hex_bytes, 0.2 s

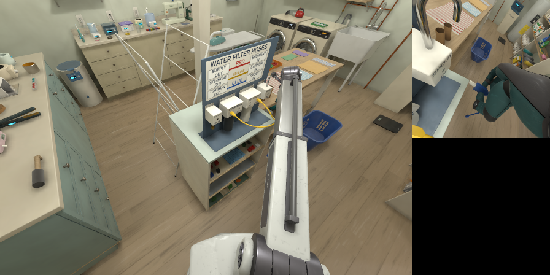R 436 587 790, -22 97 0, 85 20 48, 0, tips 18 36 104, 19 60 102, 7 33 70, -8 28 63, -17 31 56. Base. Head 0 49. Camera 1682, 0 75 66, 100 0 0

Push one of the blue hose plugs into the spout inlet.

8378018278097FE7F7FFF7ED7D18357F3829830800800800800800800800800800800800800800800
